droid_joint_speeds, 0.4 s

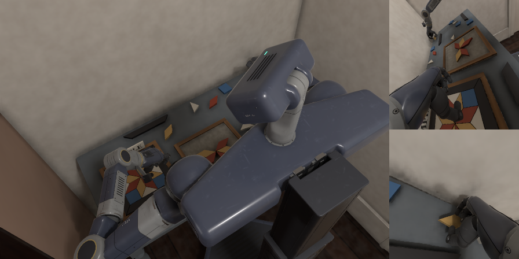R joints 55 56 -69 55 45 -49 10, 623 -443 17, 0 0 -100, 98 -22 0, 17, tips 17 24 107, 17 69 108, 6 43 64, -10 42 57, -22 41 52. L joints 82 71 -102 107 98 -61 -56, 372 223 86, 0 0 -100, -26 97 0, 33, tips 16 -14 108, 16 -80 110, 6 -43 74, -10 -40 66, -22 -39 59. Torso joints 608. Base. Camera -238 335 1133, 54 -25 -81, -52 -85 -8

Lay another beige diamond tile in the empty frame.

[0.25, -0.05, -0.15, 0.63, -0.03, -0.25, 0.08, 0.98, 0.000, 0.000, 0.000, 0.000, 0.000, 0.000, 0.000, 0.003, -0.004, 0.000, 0.002, -0.003, 0.000, 0.000, 0.000, 0.00, 0.00, 0.00, 0.00, 0.00, 0.00, 0.00, 0.66, 0.000, 0.000, 0.000, 0.000, 0.000, 0.000, 0.000, 0.000, 0.000, 0.000, 0.000, 0.000, 0.000, 0.000, 0.000, 0.001, 0.000, 0.000, 0.000]
